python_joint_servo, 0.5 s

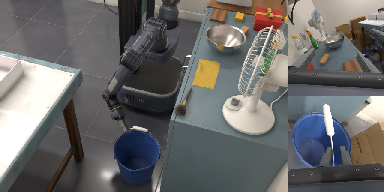R joints 96 69 -23 85 116 74 -30, 39 -669 363, 64 -51 -57, -8 -79 61, 23. L joints -10 18 -9 89 69 86 51, 447 37 976, -7 -100 -7, -91 9 -39, 110. Torso joints 218. Camera 421 -1685 1754, -19 67 -72, 95 30 3
right.servo_j([1.672, 1.210, -0.397, 1.487, 2.020, 1.296, -0.522])
right.gripper.move(0.023)
left.servo_j([-0.169, 0.318, -0.152, 1.556, 1.201, 1.509, 0.890])
left.gripper.move(0.110)
torso.move(0.218)

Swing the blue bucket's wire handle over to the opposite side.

right.servo_j([1.612, 1.170, -0.480, 1.250, 1.723, 1.157, 0.155])
right.gripper.move(0.007)
